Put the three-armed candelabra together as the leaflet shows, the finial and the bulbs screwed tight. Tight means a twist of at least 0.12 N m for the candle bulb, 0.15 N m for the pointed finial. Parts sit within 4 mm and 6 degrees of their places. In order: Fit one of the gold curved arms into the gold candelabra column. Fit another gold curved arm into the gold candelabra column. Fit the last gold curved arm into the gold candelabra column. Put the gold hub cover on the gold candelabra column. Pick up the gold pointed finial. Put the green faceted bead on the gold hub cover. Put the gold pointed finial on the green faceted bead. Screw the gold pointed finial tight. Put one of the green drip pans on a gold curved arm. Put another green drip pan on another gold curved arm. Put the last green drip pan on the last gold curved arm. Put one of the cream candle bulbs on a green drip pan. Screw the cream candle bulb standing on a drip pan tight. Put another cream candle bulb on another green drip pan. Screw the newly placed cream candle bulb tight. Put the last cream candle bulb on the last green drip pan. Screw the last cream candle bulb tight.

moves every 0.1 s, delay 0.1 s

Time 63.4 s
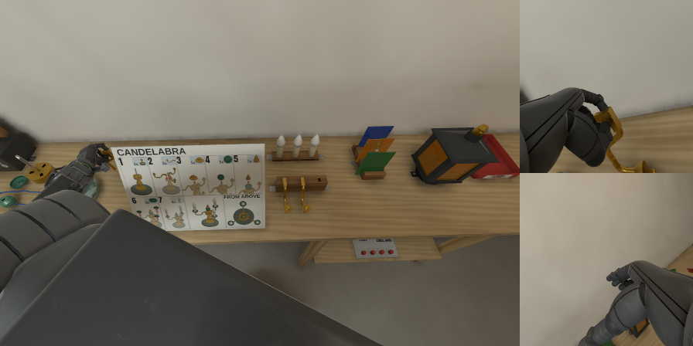C557 R616512299449552568579497561080t513490603i518589604m503590605r489590602l476588586e627538196 L368655369508586550548540422000t516461586i521454593m504459589r492469550l482466545e396592267 E526557

L500505493
L500503491
L501502489
L501501489
L501501489
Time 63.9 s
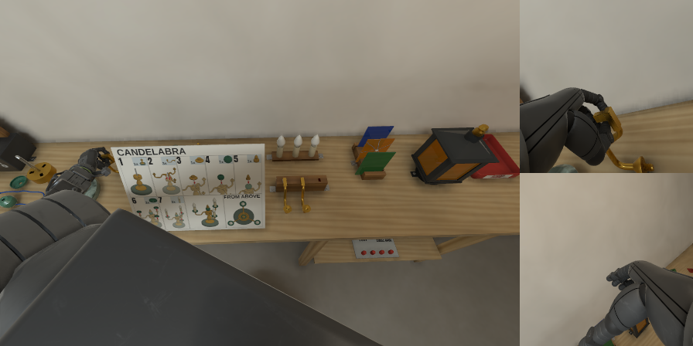C557 R616512299449552568579497561080t513490603i518589604m503590605r489590602l476588586e627538196 L368657366508586550548540422000t516461587i521454592m504459589r492469550l482466545e397593265 E526557

L500501489
L500502488
L500502488
L501502488
L501503488
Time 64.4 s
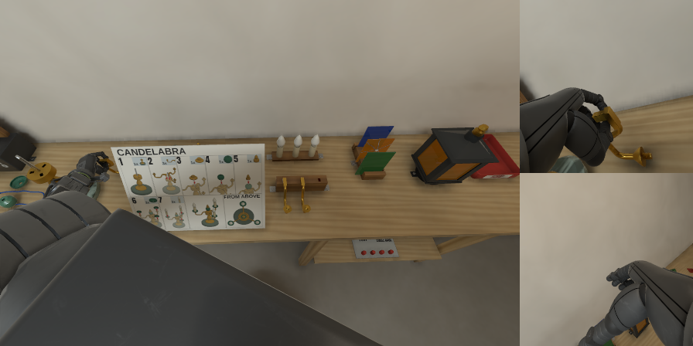C557 R616512299449552568579497561080t513490603i518589604m503590605r489590602l476588586e627538196 L368658362508586550548540422000t516461586i521454592m504459589r492469550l482466545e397594261 E526557

L500503488
L500503489
L500504489
L501505489
L501505488
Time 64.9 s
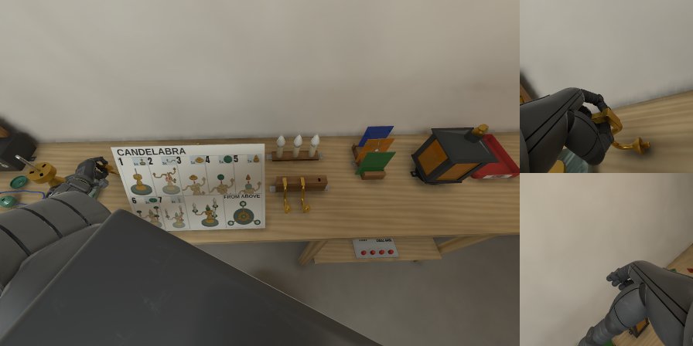C557 R616512299449552568579497561080t513490603i518589604m503590605r489590602l476588586e627538197 L369660357508586550548540422000t516461587i521454592m504459589r492469550l482466545e398595258 E526557

L501504489
L500504489
L500505489
L500505489
L500506489
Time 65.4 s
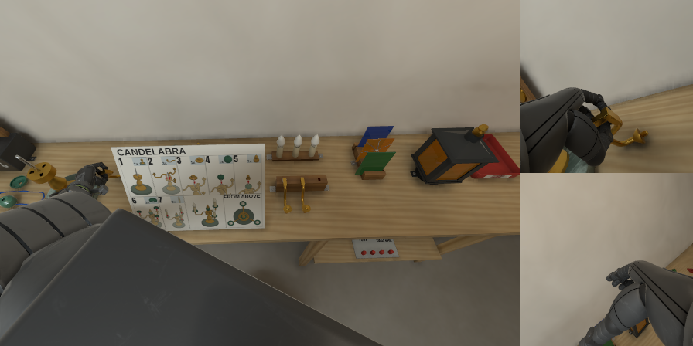C557 R616512299449552568579497561080t513490603i518589604m503590605r489590602l476588586e627538197 L369662353508586550548540422000t516461587i521454592m504459589r492469550l482466545e399596254 E526557

L500506489
L500506489
L501505490
L501503492
hold
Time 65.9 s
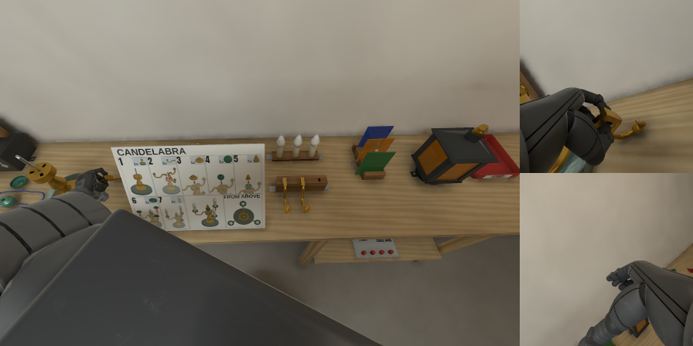C557 R616512299449552568579497561080t513490603i518589604m503590605r489590602l476588586e627538197 L369664349508586550548540422000t516462587i521454592m504459589r492469550l482466545e400597252 E526557

L500500498
hold
hold
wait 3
L499499500
hold
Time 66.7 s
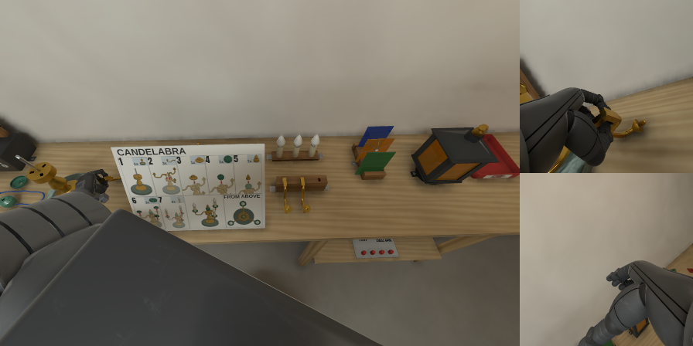C557 R616512299449552568579497561080t513490603i518589604m503590605r489590602l476588586e627538197 L369665349508586550548540422000t516461587i521454592m504459589r492469550l482466545e401597251 E526557

hold
hold
L500502498499500500500
L500503496497500500500
L500506494495500500500
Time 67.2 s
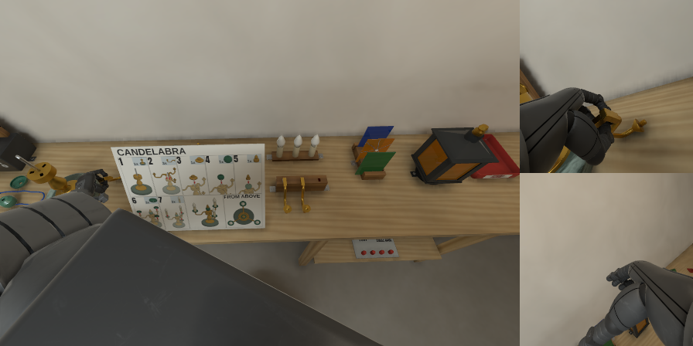C557 R616512299449552568579497561080t513490603i518589604m503590605r489590602l476588586e627538197 L369665349508587549548540422000t516461587i521454592m504459589r492469550l482466545e401597252 E526557

L500507493493500500500
L500508493492500500500
L500508493492501500500
L500508493492501499500
L500508493492500499500
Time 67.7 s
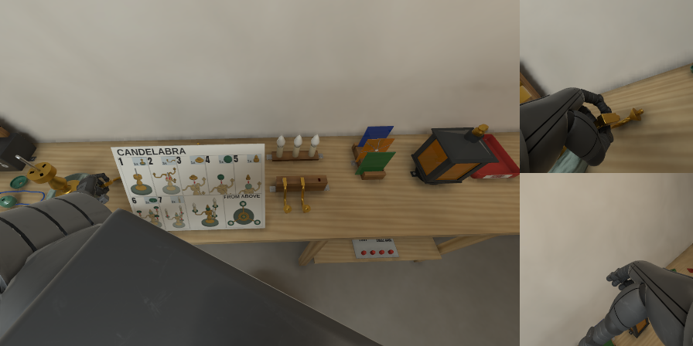C557 R616512299449552568579497561080t513490603i518589604m503590605r489590602l476588586e627538197 L369668346509591541548532418000t516461587i521454592m504459589r492469550l482466545e398594252 E526557

L500508493492500499500
L500508494492500500500
L500509494492500500500
L500509495491500500500
L499509496491500500500
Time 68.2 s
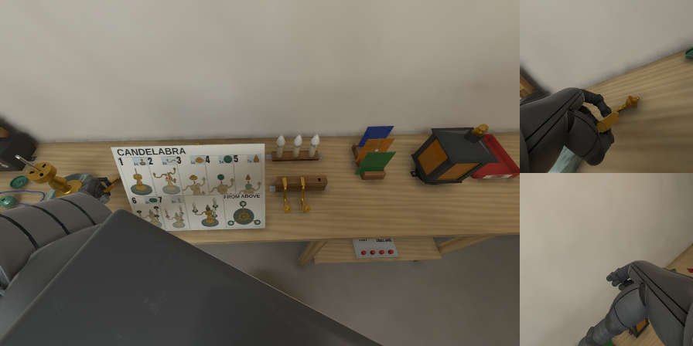C557 R616512299449552568579497561080t513490603i518589604m503590605r489590602l476588586e627538197 L369672344510594532548524416000t516462587i521454592m504459589r492469550l482466545e395590255 E526557

L499508496491500500500
L500509496491500500500
L500509496491500499500
L500509497491500499500
L499508497492500500500
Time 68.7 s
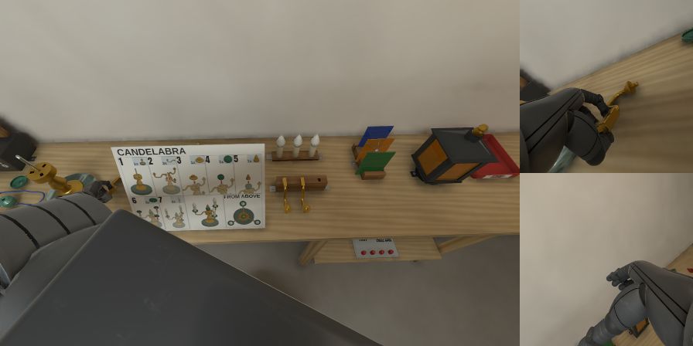C557 R616512299449552568579497561080t513490603i518589604m503590605r489590602l476588586e627538197 L369676342510598519549512413000t516461587i520454592m504459589r492469550l482466545e392586260 E526557

L498507497493500500500
L497505497494500500500
L495502498
L493500499
L492499499
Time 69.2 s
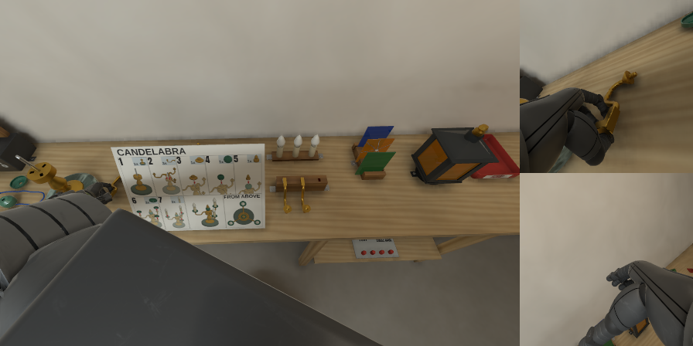C557 R616512299449552568579497561080t513490603i518589604m503590605r489590602l476588586e627538196 L368679340511599511549505413000t516462587i520454592m504459589r492469550l482466545e390582267 E526557

L491499499
L490498499
L490497498
L492491498
L495485499
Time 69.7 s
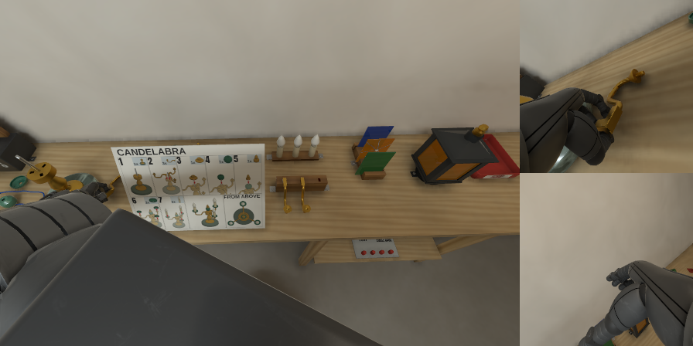C557 R616512299449552568579497561080t513490603i518589604m503590605r489590602l476588586e627538196 L365678340511599511549504413000t516461587i521454592m504459589r492469550l482466545e390581269 E526557

L497479499
L498477499
L499476499
L499476499
L500477499
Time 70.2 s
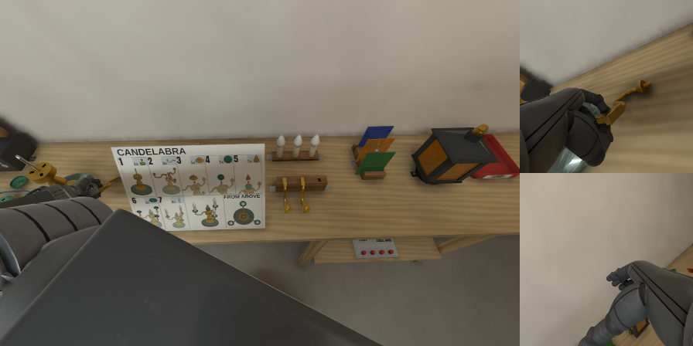C557 R616512299449552568579497561080t513490603i518589604m503590605r489590602l476588586e627538196 L363671340510599511549504413000t516461587i521454592m504459589r492469550l482466545e386574268 E526557

L500479499
L500485500
L500491500
hold
hold
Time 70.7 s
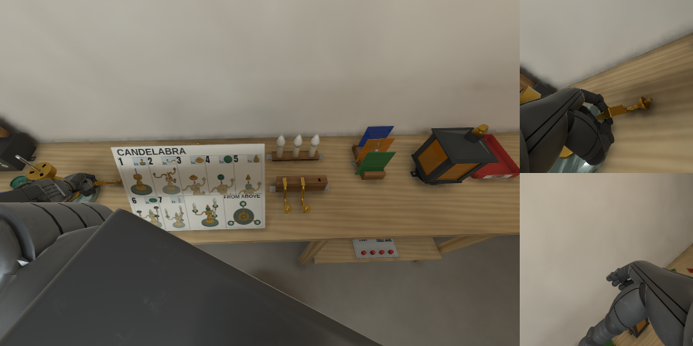C557 R616512299449552568579497561080t513490603i518589604m503590605r489590602l476588586e627538196 L363664340510599511549504413000t516461587i521454592m504459589r492469550l482466545e384568266 E526557

hold
L503503496
L505507494
L508510492
L509511491
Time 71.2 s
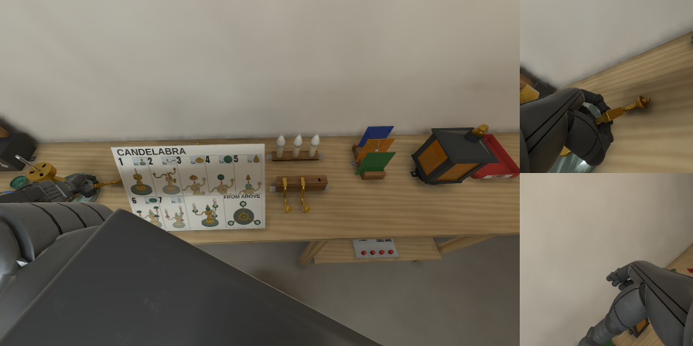C557 R616512299449552568579497561080t513490603i518589604m503590605r489590602l476588586e627538196 L364665339510599511549504413000t516461587i521454592m504459589r492469550l482466545e384568265 E526557

L509512491
L509512492
L508513492
L508512493
L507512493
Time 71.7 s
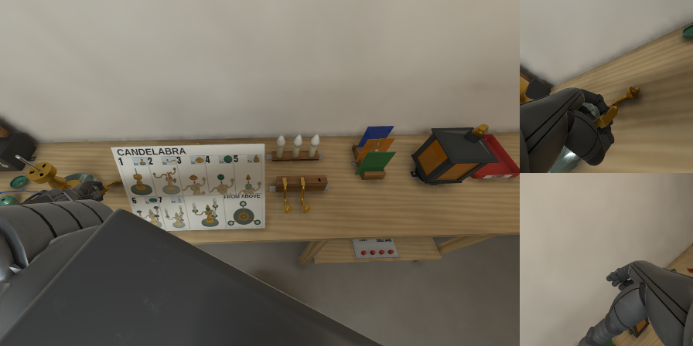C557 R616512299449552568579497561080t513490603i518589604m503590605r489590602l476588586e627538197 L367670336510599511549504413000t516462587i520454592m504459589r492469550l482466545e386574261 E526557

L507512495
L506512495
L506512496
L505512495
L505512496
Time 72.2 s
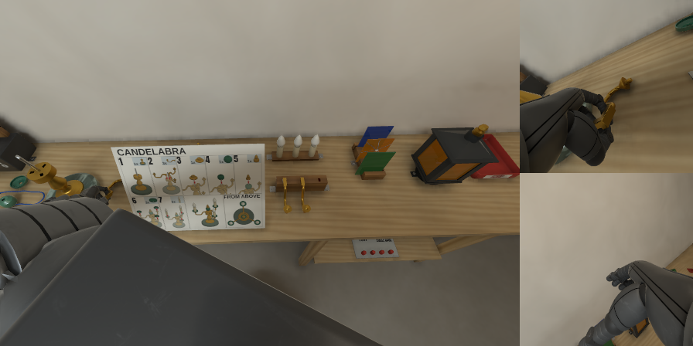C557 R616512299449552568579497561080t513490603i518589604m503590605r489590602l476588586e627538197 L370675334510599511549504413000t516461587i520454592m504459589r492469550l482466545e388579259 E526557

L505511496
L505510496
L504507497
hold
hold
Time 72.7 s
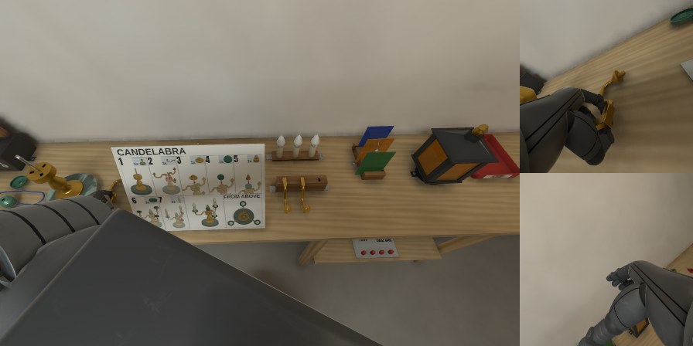C557 R616512299449552568579497561080t513490603i518589604m503590605r489590602l476588586e627538197 L372679333510599511549504413000t516462587i520454592m504459589r492469550l482466545e390583258 E526557

hold
hold
Lt498505503i497501499m502504476r500497506l500501503
Lt498512504i495494500m502505476
Lt498517503i495488499
Lt498515502i496487500m500501494r499500501l500500501
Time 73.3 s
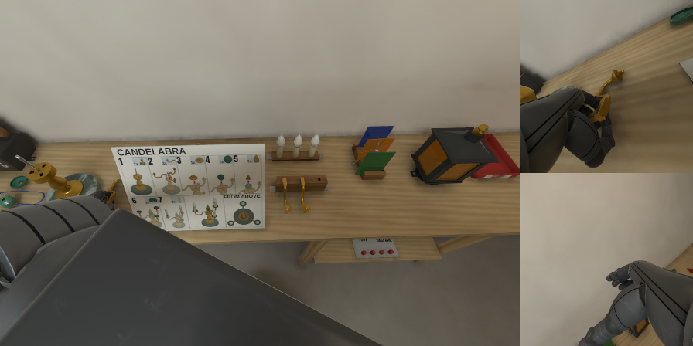C557 R616512299449552568579497561080t513490603i518589604m503590605r489590602l476588586e627538197 L372680333510599511549504413000t514468590i517451592m506464568r492467555l482467547e390584258 E526557

Lt500509501m499500496r499500501l500500501
Lt500505500m499500496l500500501
Lm499499496l500500501
Lm500499497l500500502
L500498499m501500500
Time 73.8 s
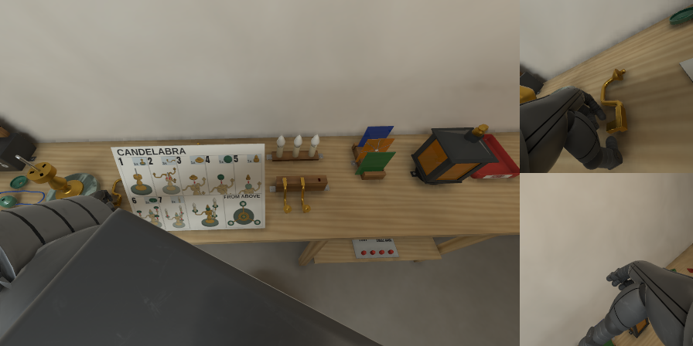C557 R616512299449552568579497561080t513490603i518589604m503590605r489590602l476588586e627538197 L372680333510599511549504413017t514481591i514440592m505463561r491466556l482467549e390583258 E526557

L500495499
L499492499
L499488499m500500501
L499483499
L500477500
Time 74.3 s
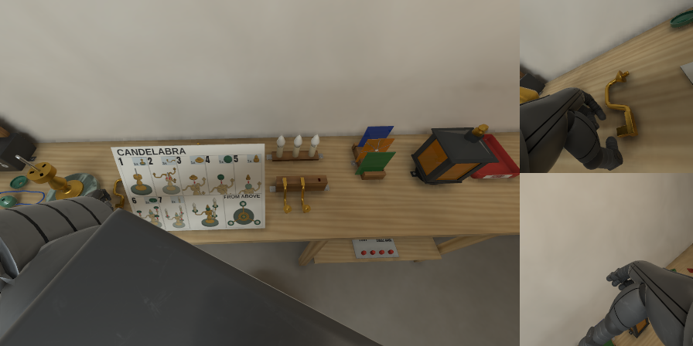C557 R616512299449552568579497561080t513490603i518589604m503590605r489590602l476588586e627538197 L372677333510599511549504413017t514481590i514440592m506464562r491466556l482467550e389582257 E526557

L500473500e489475497
L500471500
L501472499
L501474499e493479493
L501479499e496487492
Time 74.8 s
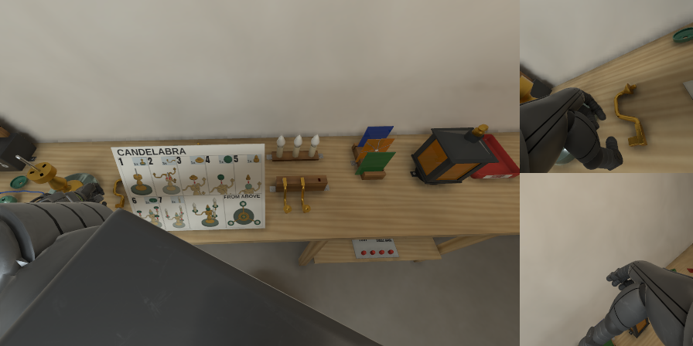C557 R616512299449552568579497561080t513490603i518589604m503590605r489590602l476588586e627538197 L371667333510599511549504413017t514481590i514440592m505464562r491466556l482467550e386573256 E526557

Le498493494
hold
L500498499500501500500
L500499500
hold
